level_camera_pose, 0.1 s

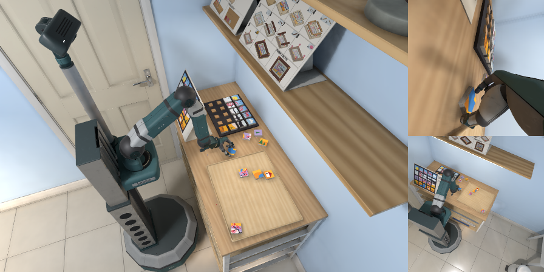R 97 1206 908, 60 76 -26, 39 0 92, 38, tips 16 10 125, 15 83 126, 7 43 73. Base. Camera 1227, -4 76 65, 100 6 0
R524802477560576474539500592038t500500500i500500500m500500500 B500500500

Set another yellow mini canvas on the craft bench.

R524795476560576474539500592038t499500500
